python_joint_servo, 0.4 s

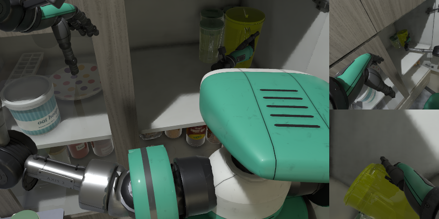R joints 59 5 -31 39 102 74 5, 728 -313 1308, 90 -34 27, -38 -91 13, 0, tips 64 97 79, 22 48 73, 5 50 69, -12 48 67, -29 45 61. L joints 109 70 -25 101 114 -115 32, 240 304 1587, 13 -30 -95, -90 36 -23, 96, tips 15 12 123, 21 -106 124, 4 -106 125, -13 -107 122, -28 -104 102. Torso joints 437. Camera -316 228 1884, 74 -13 -66, -18 -98 -1
right.servo_j([1.034, 0.079, -0.541, 0.686, 1.772, 1.297, 0.090])
right.gripper.move(0.000)
right.move_thumb(0.064, 0.097, 0.079)
right.move_index(0.022, 0.048, 0.073)
right.move_middle(0.005, 0.050, 0.069)
right.move_ring(-0.012, 0.048, 0.067)
right.move_little(-0.029, 0.045, 0.061)
left.servo_j([1.902, 1.222, -0.440, 1.759, 1.990, -2.005, 0.565])
left.gripper.move(0.096)
left.move_thumb(0.015, 0.012, 0.123)
left.move_index(0.021, -0.106, 0.124)
left.move_middle(0.004, -0.106, 0.125)
left.move_ring(-0.013, -0.107, 0.122)
left.move_little(-0.028, -0.104, 0.102)
torso.move(0.437)

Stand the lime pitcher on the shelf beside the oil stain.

right.servo_j([1.015, 0.087, -0.538, 0.725, 1.767, 1.302, 0.120])
right.move_thumb(0.064, 0.095, 0.080)
right.move_index(0.022, 0.048, 0.070)
right.move_middle(0.005, 0.050, 0.065)
right.move_ring(-0.012, 0.048, 0.063)
right.move_little(-0.029, 0.045, 0.060)
